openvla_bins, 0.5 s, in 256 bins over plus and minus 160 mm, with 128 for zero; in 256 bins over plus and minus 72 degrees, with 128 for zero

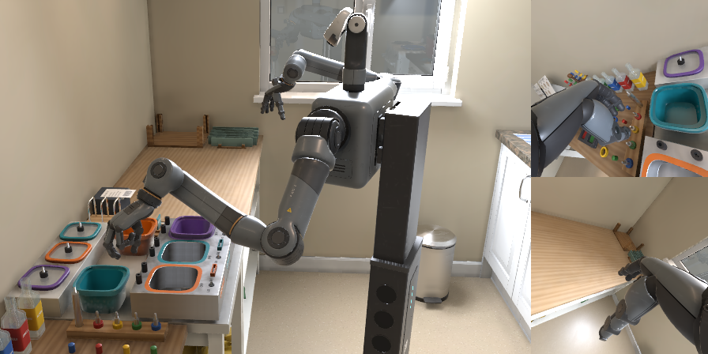R 32 -251 2211, -1 93 37, -58 -30 75, 96, tips 17 -13 122, 29 106 123, 6 107 125, -18 107 121. L -360 186 1430, -6 95 32, 80 -15 58, 32, tips 17 -22 124, 26 -71 124, 6 -71 124, -13 -40 67. Base. Camera 1767, 1 -93 -36

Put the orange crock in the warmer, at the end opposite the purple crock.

129 128 128 128 128 128 255 128 128 128 128 128 128 128 128 128 128 128 128 128 128 129 128 128 128 84 128 128 128 128 128 128 128 128 128 128 128 128 182 130 134
